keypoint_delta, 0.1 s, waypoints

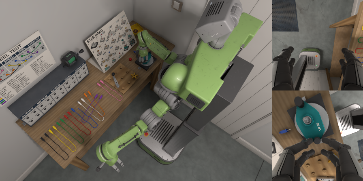R 94 1226 921, 0 100 0, 50 0 -86, 23, tips 18 -19 146, 18 19 146, -18 16 145, -18 -16 145. L -94 1157 165, 0 100 1, -79 -1 62, 126, tips 18 74 147, 18 -74 147, -18 -74 147, -18 74 147. Base. Camera 1309, 4 88 47, 100 -4 0

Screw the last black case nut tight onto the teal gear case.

R509500493487500473517500524t500500500i500500500m500503501r500498501 L499500501503501500501498497 B501500500
